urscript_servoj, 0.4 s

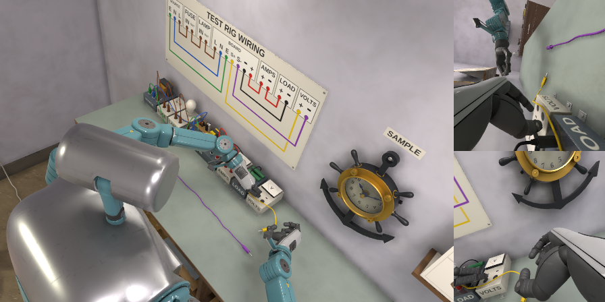R joints 48 51 -64 112 4 -36 131, 559 -128 127, 36 79 -50, 91 -42 0, 13, tips 18 27 106, 18 66 108, 7 43 74. L joints 76 22 -86 56 134 -40 -117, 629 38 69, 51 -33 -80, 30 93 -20, 11, tips 15 -29 124, 15 -65 125, 6 -44 74. Torso joints 296. Base. Camera -79 -393 1136, 52 44 -73, 75 -65 13
servoj([0.8291, 0.8888, -1.1169, 1.9608, 0.0723, -0.6308, 2.2856]) # right
rq_move(220) # right
set_thumb([0.018, 0.027, 0.106]) # right
set_index([0.018, 0.066, 0.108]) # right
set_middle([0.007, 0.043, 0.074]) # right
servoj([1.3248, 0.3898, -1.4960, 0.9786, 2.3432, -0.6995, -2.0414]) # left
rq_move(226) # left
set_thumb([0.015, -0.029, 0.124]) # left
set_index([0.015, -0.065, 0.125]) # left
set_middle([0.006, -0.044, 0.074]) # left
set_torso([0.296])
set_base([0.000, 0.000, 0.0000])

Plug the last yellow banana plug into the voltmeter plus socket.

servoj([0.8175, 0.8583, -1.1151, 1.9642, 0.0470, -0.6898, 2.2895]) # right
rq_move(234) # right
set_thumb([0.018, 0.030, 0.106]) # right
set_index([0.018, 0.063, 0.107]) # right
servoj([1.3538, 0.4679, -1.5198, 1.1165, 2.3149, -0.6581, -1.9610]) # left
rq_move(215) # left
set_thumb([0.015, -0.026, 0.124]) # left
set_index([0.015, -0.068, 0.125]) # left
set_middle([0.006, -0.043, 0.074]) # left
